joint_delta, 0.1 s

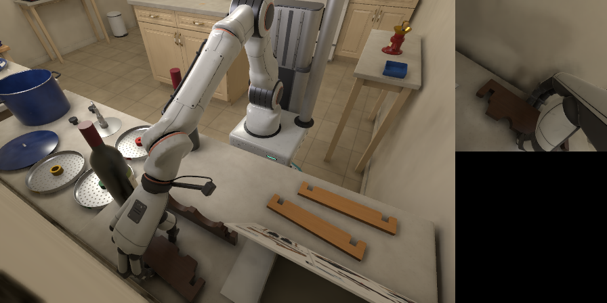R joints -2 21 95 -14 32 1, 746 35 22, 0 0 -100, 100 -5 0, 67, tips 21 20 177, 34 108 178, 9 108 178, -14 58 83, -30 58 75. Torso joints 377. Base. Camera 827 308 595, -58 -38 -72, -52 85 -3

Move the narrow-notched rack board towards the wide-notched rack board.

R502476489495538482485t501517498i499492499m500492499r499501497l500500499
